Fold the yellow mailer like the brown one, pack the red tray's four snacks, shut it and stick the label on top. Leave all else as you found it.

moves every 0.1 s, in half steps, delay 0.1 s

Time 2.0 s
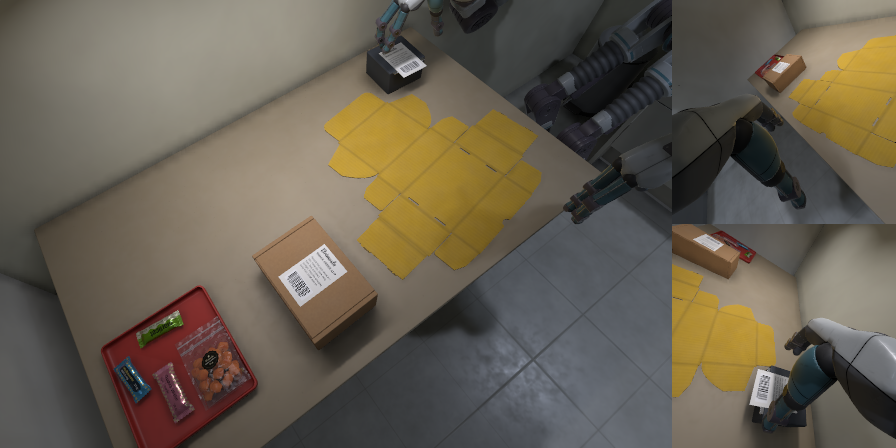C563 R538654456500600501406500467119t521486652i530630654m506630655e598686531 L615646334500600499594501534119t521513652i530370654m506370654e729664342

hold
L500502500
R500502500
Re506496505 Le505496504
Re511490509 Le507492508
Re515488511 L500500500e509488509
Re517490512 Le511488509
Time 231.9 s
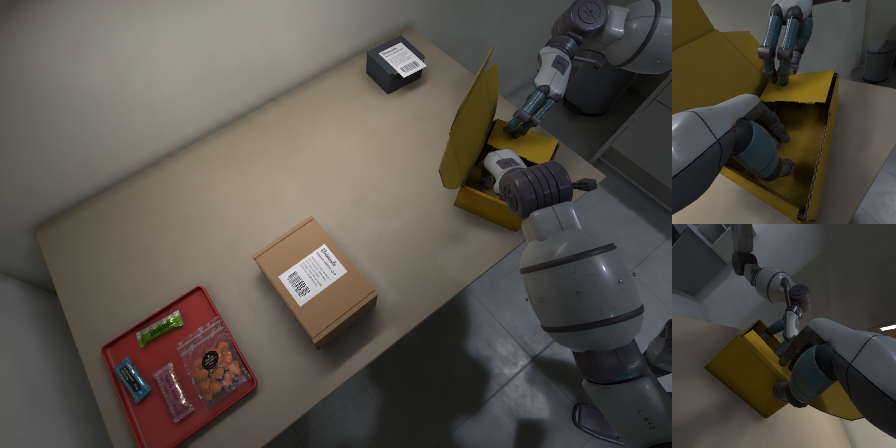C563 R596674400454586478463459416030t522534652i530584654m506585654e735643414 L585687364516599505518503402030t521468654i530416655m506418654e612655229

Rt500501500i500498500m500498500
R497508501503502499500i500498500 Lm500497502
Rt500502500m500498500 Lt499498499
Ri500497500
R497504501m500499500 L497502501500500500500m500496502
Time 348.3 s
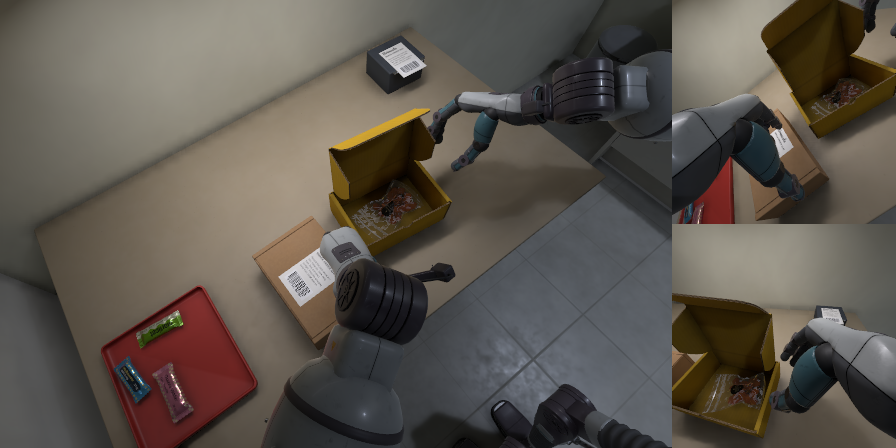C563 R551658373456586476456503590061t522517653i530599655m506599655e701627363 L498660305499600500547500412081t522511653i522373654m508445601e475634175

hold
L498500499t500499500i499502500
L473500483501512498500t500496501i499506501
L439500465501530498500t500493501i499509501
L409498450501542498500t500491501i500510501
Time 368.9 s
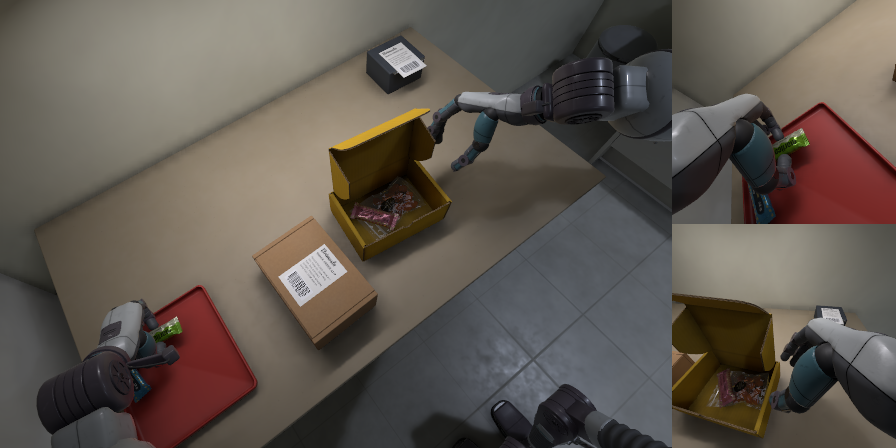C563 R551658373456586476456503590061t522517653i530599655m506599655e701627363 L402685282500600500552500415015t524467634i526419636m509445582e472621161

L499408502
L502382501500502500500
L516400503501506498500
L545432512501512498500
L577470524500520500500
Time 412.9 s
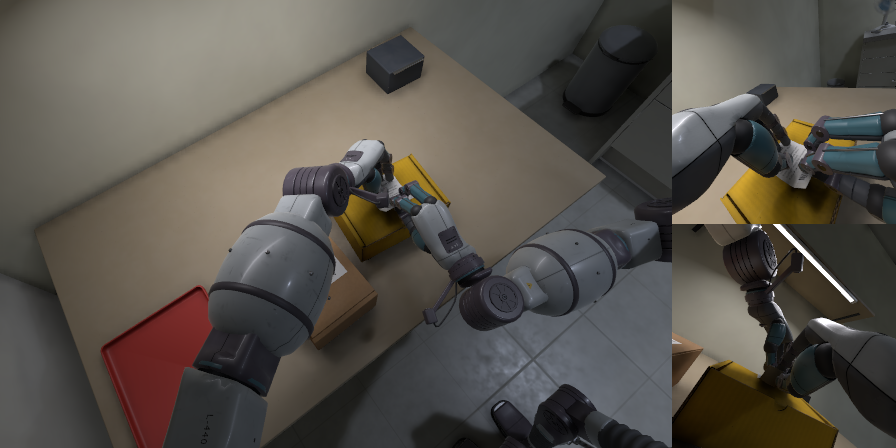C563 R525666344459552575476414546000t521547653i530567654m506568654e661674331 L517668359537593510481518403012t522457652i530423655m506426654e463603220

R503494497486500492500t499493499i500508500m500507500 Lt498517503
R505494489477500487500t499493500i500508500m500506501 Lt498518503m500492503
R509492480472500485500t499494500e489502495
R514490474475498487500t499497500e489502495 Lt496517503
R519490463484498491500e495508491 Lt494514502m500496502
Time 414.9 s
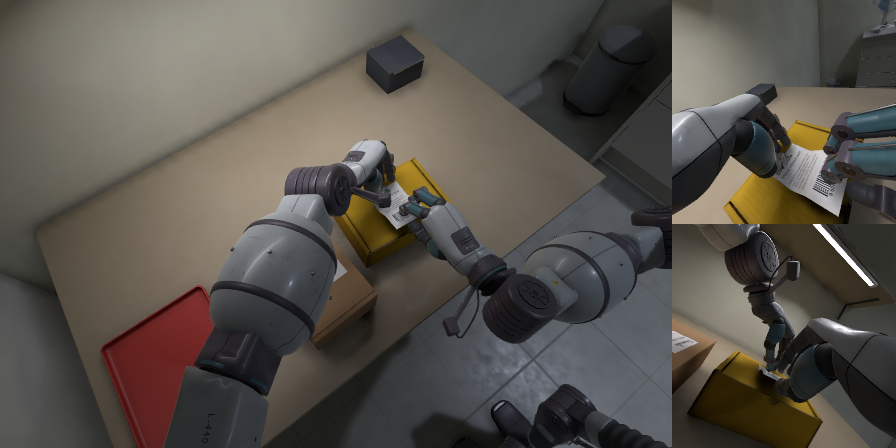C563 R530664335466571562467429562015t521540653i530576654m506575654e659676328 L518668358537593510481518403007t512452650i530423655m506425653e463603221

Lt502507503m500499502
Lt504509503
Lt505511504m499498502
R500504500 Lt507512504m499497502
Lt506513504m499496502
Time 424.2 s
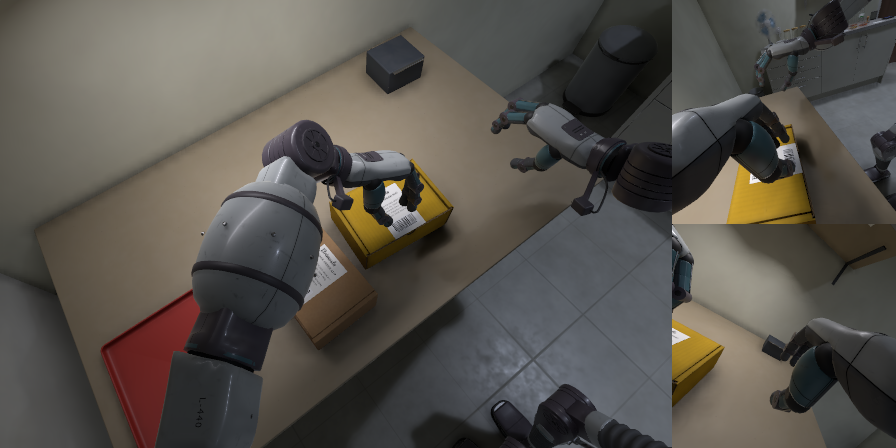C563 R581654371475586544458450576060t521518653i530598654m506599654e719637348 L519654335530594482426511434032t521469653i530416655m506416655e462601218

L453462487503462497500
L453464487503462497500
L455464488503462497500
L459466488503464497500
L466470489503470497500e494476445
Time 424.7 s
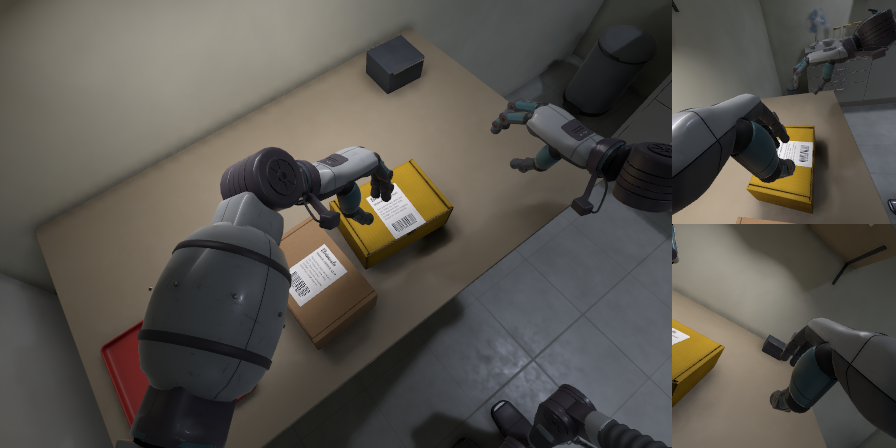C563 R581654371475586544458450576060t521518653i530598654m506599654e719636348 L507644333536593497453515413032t521468653i530416655m506416655e459596200

L475480493502480496500e497480463
L486490496501488498500
L494496499
hold
L500500500500500500500
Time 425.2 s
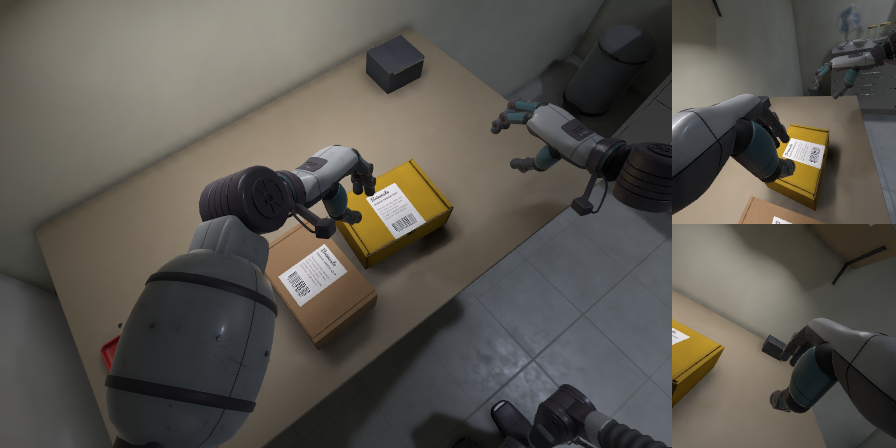C563 R581654371475586544458450576060t521518653i530598654m506599654e719637348 L503640332538592503466517408032t521468653i530416655m506416655e459593195

hold
hold
hold
hold
hold
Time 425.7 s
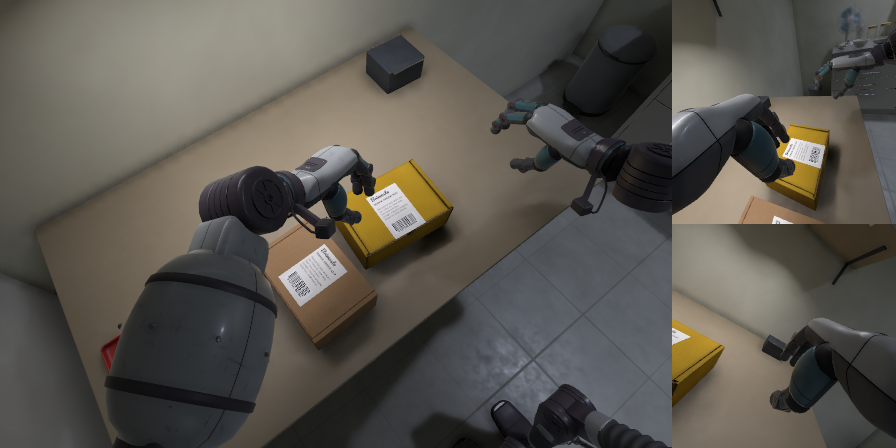C563 R581654371475586544458450576060t521518653i530598654m506599654e719637348 L503640332538592503466517408032t521468653i530416655m506416655e459593195

hold
hold
hold
hold
hold
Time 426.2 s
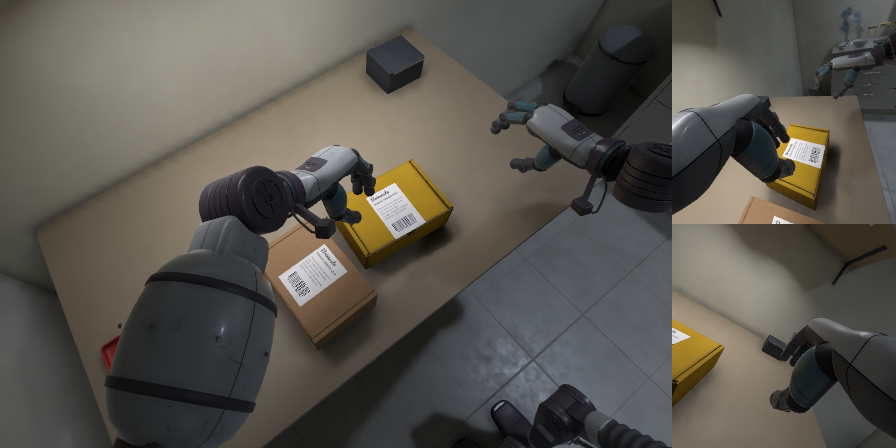C563 R581654371475586544458450576060t521518653i530598654m506599654e719637348 L503640332538592503466517408032t521468653i530416655m506416655e459593195

done
